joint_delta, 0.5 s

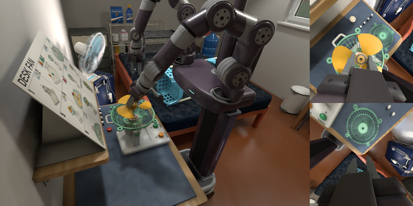R joints 20 10 21 126 -1 23 -73, 320 -286 281, -1 -1 -100, 81 -59 0, 30. L joints -15 -9 70 82 54 25 -91, 428 12 280, 25 -42 -87, -85 -53 1, 37. Torso joints 802. Base. Camera 605 650 754, -34 -74 -58, -93 37 6

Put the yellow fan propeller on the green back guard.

L494524488497481491519490 B500500500
